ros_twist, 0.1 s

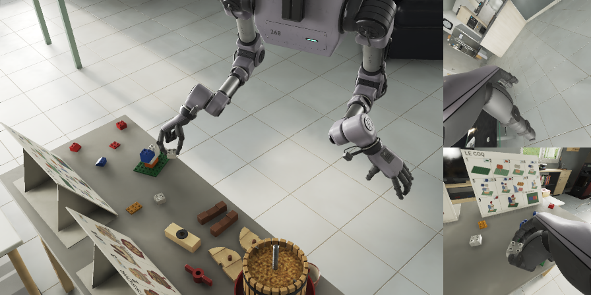R 351 -338 90, 48 25 -85, 46 -89 0, 26, tips 15 27 124, 22 68 125, 5 68 125, -12 42 56, -28 39 52. L 203 379 111, -18 7 -98, -23 -97 -3, 96, tips 15 12 123, 26 -105 124, 5 -106 125, -16 -106 122, -40 -102 103. Base. Camera 1364 515 1212, -64 -41 -65, -50 87 -5

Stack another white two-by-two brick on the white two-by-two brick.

right_twist: {linear: {x: -0.028, y: -0.145, z: 0.041}, angular: {x: 0.00, y: 0.00, z: -0.59}}
right_gripper: {position: 0.011}
right_thumb: {thumb_x: -0.002, thumb_y: -0.009, thumb_z: 0.010}
right_index: {index_x: 0.000, index_y: 0.000, index_z: 0.000}
right_middle: {middle_x: 0.000, middle_y: 0.000, middle_z: 0.000}
right_ring: {ring_x: 0.000, ring_y: 0.000, ring_z: 0.000}
right_little: {little_x: 0.000, little_y: 0.000, little_z: 0.000}
left_twist: {linear: {x: 0.000, y: 0.000, z: 0.000}, angular: {x: 0.00, y: 0.00, z: 0.00}}
left_gripper: {position: 0.096}
left_thumb: {thumb_x: 0.000, thumb_y: 0.000, thumb_z: 0.000}
left_index: {index_x: 0.000, index_y: 0.000, index_z: 0.000}
left_middle: {middle_x: 0.000, middle_y: 0.000, middle_z: 0.000}
left_ring: {ring_x: 0.000, ring_y: 0.000, ring_z: 0.000}
left_little: {little_x: 0.000, little_y: 0.000, little_z: 0.000}
cmd_vel: {linear: {x: 0.000, y: 0.000}, angular: {z: 0.00}}
